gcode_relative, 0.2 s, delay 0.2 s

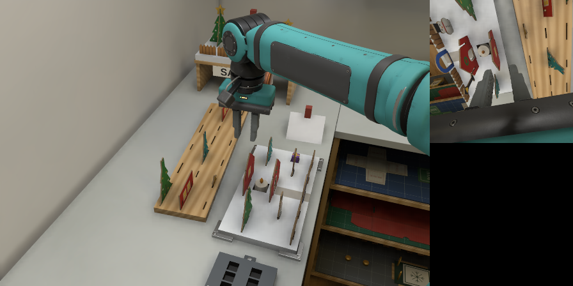R 485 -67 981, 0 0 -100, 87 50 0, 26. Camera -29 444 1497, 62 -51 -60, -64 -77 -1

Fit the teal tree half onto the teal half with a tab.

G91 G1 X41.3 Y3.7 Z-11.0 A0.2 B-0.3 C1.7 S26.0
